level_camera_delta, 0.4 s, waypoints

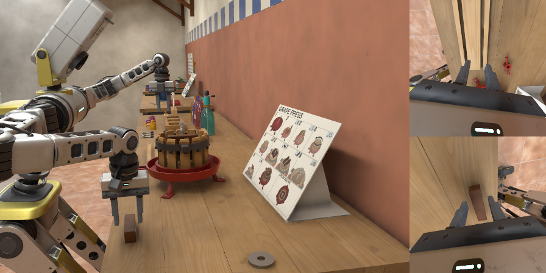R -205 389 818, -3 99 10, -98 -1 -21, 46. L -189 213 1547, 0 100 0, 99 0 -10, 33. Base. Camera 445, -1 22 98, 100 3 0

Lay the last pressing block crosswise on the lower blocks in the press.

R501527501501501499500 L500500500 B500500500
